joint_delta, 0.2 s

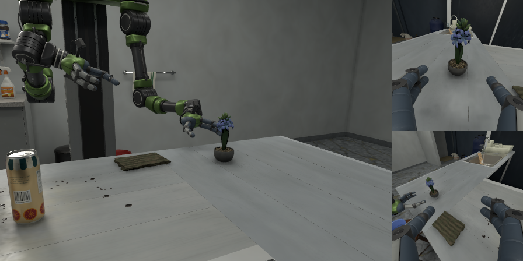R joints 2 29 93 73 -99 47, 702 -43 267, 64 64 -42, 71 -71 0, 86, tips 0 -52 145, 12 51 147, -12 51 147. L joints 22 4 88 76 -59 19, 686 320 75, 97 8 -24, 9 -100 0, 110, tips 0 64 145, 12 -63 147, -12 -63 147. Torso joints 681. Camera 1604 -184 324, -87 44 -22, 44 90 2

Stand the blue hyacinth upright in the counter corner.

R500500500500500500501t500499500i500500500m500500500 L501498504501499500501t500500500i500500501m500500500
